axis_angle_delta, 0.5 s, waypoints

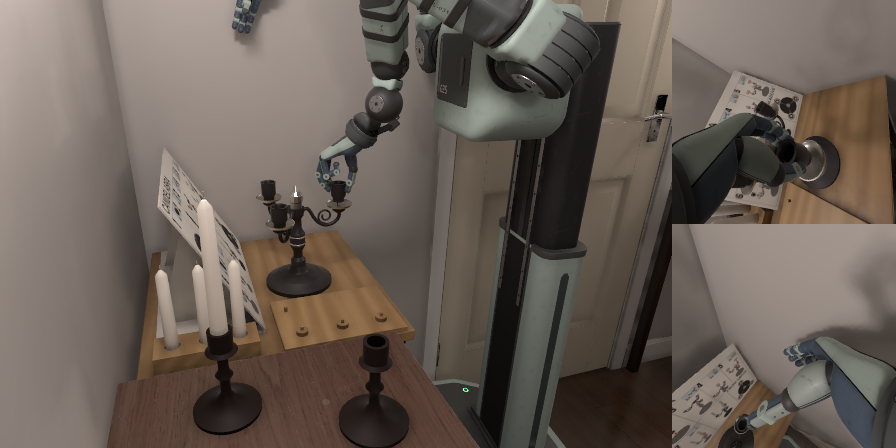R 517 -206 539, 32 34 -89, 20 -94 -28, 81, tips 13 -10 103, 18 89 104, 3 90 105, -11 90 102. L 344 -50 211, 0 0 -100, -85 53 0, 25, tips 13 -19 104, 20 -57 105, 5 -57 105, -8 -36 47. Base. Camera 515 883 515, -16 -91 -38, -98 18 -1

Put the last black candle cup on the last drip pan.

right position: 0.0 -0.1 0.0; rotation: -0.95 0.32 -0.02 0.1
left position: -0.1 0.1 -0.8; rotation: 0.93 -0.33 0.15 0.1; gripper: 1.0; thumb: 0.2 -1.7 -0.4; index: -0.1 0.9 -0.2; middle: 0.0 0.7 -0.2; ring: 0.0 0.0 0.0
base: 0.0 0.0 0.0
